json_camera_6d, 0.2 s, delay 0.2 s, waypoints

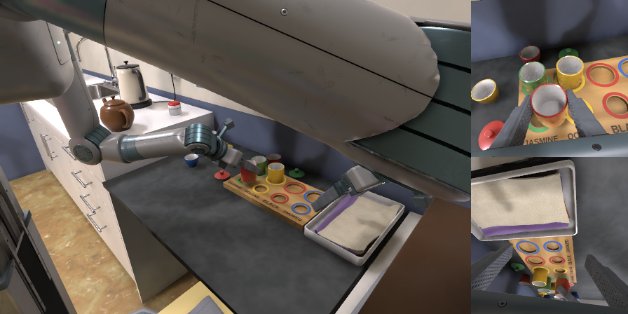R 261 104 697, -22 48 85, -90 23 -36, 128. L 49 35 957, 59 33 74, 67 31 -67, 57. Base. Camera 1331, -4 -89 -45
{"right": {"position": [0.261, 0.104, 0.697], "rotation": [0.368, 0.848, -0.382, -0.904, 0.231, -0.360], "gripper": 0.128}, "left": {"position": [0.049, 0.035, 0.957], "rotation": [0.454, -0.890, 0.041, 0.671, 0.312, -0.673], "gripper": 0.057}, "base": [0.000, 0.000, 0.000]}

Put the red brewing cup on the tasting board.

{"right": {"position": [0.261, 0.103, 0.697], "rotation": [0.375, 0.846, -0.380, -0.900, 0.235, -0.366], "gripper": 0.128}, "left": {"position": [0.111, 0.062, 0.904], "rotation": [0.477, -0.878, 0.032, 0.642, 0.323, -0.695], "gripper": 0.052}, "base": [0.000, 0.000, 0.000]}
